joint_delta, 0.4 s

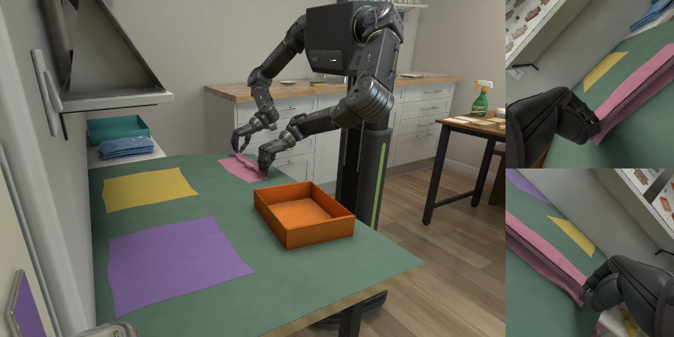R joints 30 42 -86 112 -25 -68 94, 433 -117 32, 33 1 -94, 94 4 34, 0, tips 14 30 103, 17 43 105, 3 38 105, -11 38 102, -23 40 92. L joints 46 38 -104 111 -20 -77 107, 430 99 33, 33 0 -94, -94 0 -33, 0, tips 14 -28 104, 18 -41 105, 4 -37 105, -10 -38 103, -23 -40 92. Torso joints 800. Base. Camera 876 1014 435, -38 -85 -37, -91 41 -1

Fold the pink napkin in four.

R484495492483471505520500t503527487i500484492m502491495r500500500 L452498526483458506493500t503471486i497518491m500508495r500499499l500499500 B500500500
